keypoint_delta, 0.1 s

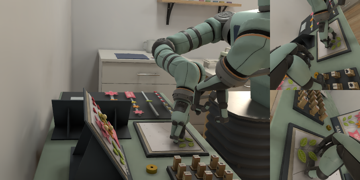R 142 346 747, 0 100 0, -44 0 -90, 11, tips 14 22 90, 15 54 91, 6 37 60. L 169 218 594, 0 100 0, 61 0 -79, 25, tips 13 -13 91, 13 -65 92, 6 -36 63. Base. Camera 1152, 1 26 97, 100 -5 0

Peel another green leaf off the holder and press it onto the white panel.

R500500500502501505498501497t500499500i500503501m500500500 L500500500503500496497500503t500500500i500500500m500500500 B500500500
